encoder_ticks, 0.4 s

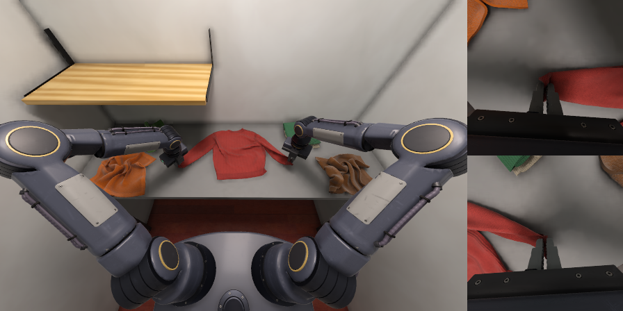R joints 25 35 28 97 -48 56 59, 498 -279 857, 7 -4 -100, -55 -84 0, 5. L joints 28 35 34 107 -67 55 95, 481 274 847, 16 19 -97, 77 -64 1, 5. Torso joints 461. Base. Head 0 52. Camera 48 0 1468, 61 0 -79, 0 -100 0
2336,2447,2361,3152,1506,2684,2720,5,2363,2448,2436,3266,1283,2675,3132,5,461,0,0,2048,2048,2640

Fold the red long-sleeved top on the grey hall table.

2369,2453,2355,3121,1513,2685,2664,0,2383,2445,2417,3262,1225,2635,3075,7,461,0,0,2048,2049,2639
